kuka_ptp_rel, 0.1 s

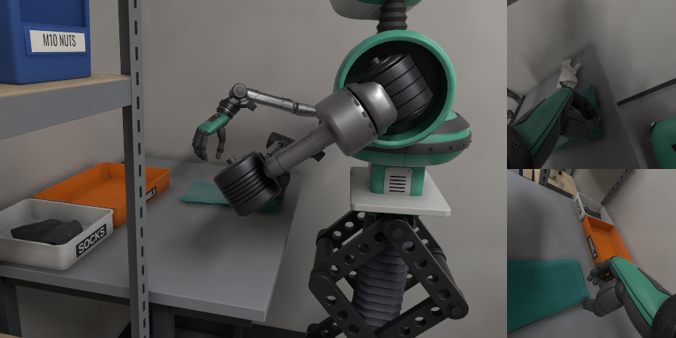R joints 30 54 -23 100 78 -70 -30, 498 -266 121, 0 0 -100, 64 77 0, 32, tips 15 23 124, 21 71 125, 4 70 125, -12 71 121, -27 73 109. L joints 56 13 -91 110 38 -57 23, 258 -180 37, 1 -3 -100, -22 98 -3, 0, tips 17 -41 123, 22 -55 125, 5 -52 124, -13 -48 122, -27 -50 110. Torso joints 306. Base. Camera 106 942 470, 20 -94 -29, -97 -22 5

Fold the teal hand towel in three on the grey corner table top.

R: GRIP(32.4)
